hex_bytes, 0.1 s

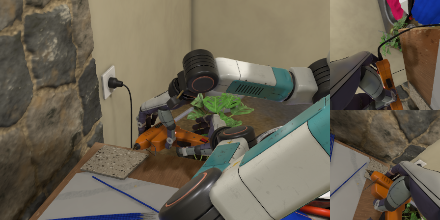R -39 581 878, -5 100 -8, -82 0 58, 62, tips 16 8 123, 21 85 123, 4 86 123, -12 86 120, -28 88 104. L 51 589 864, -76 44 48, -57 -8 -82, 65, tips 15 -9 122, 21 -91 122, 4 -87 123, -12 -83 120, -28 -85 105. Camera 689, -1 50 87, 100 3 0

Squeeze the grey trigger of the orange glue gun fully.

8008008008008008007F78008008008008008008008008008008008008008008007FE7FB8028008008005C38008008008017EC7FB8008307FF8008177FA7FF816807
